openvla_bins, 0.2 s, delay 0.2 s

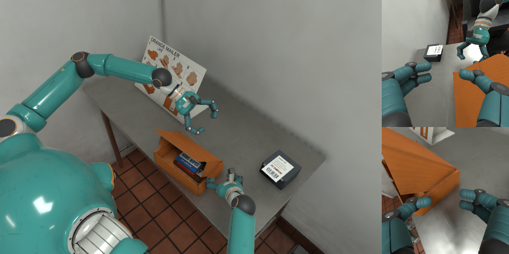R 113 199 1002, -19 -17 97, 98 -6 19, 47, tips 0 -33 129, 12 32 130, -12 32 131. L 68 -9 928, 71 66 22, -64 75 -18, 47, tips 0 33 129, 12 -32 131, -12 -32 131. Base. Camera 972, 2 -67 -74

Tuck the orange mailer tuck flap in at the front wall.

120 133 131 130 141 157 95 128 128 128 128 128 128 128 128 128 121 148 135 126 124 126 96 128 128 128 128 128 128 128 128 128 128 128 128
